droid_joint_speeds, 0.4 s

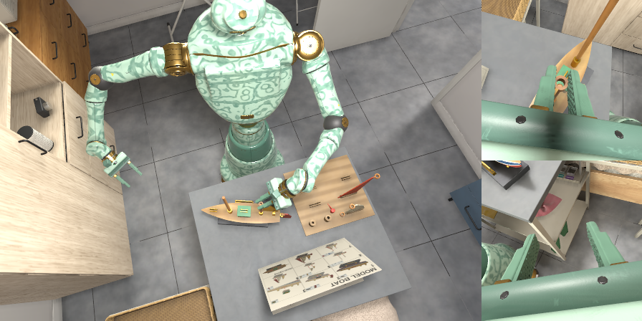R joints -20 84 -20 74 -26 57 -131, 354 -534 192, 55 56 -62, 71 -70 0, 62. L joints 50 23 -48 82 -121 72 -61, 537 20 285, 19 -75 -63, -97 -24 0, 16. Torso joints 479. Base. Camera 803 7 1414, -37 -4 -93, 7 100 -7

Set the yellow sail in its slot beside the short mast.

[0.00, 0.00, 0.00, 0.00, 0.00, 0.00, 0.00, 0.43, -0.03, -0.02, -0.01, -0.05, 0.03, -0.03, -0.07, 1.00, 0.000, 0.000, 0.000, 0.000]
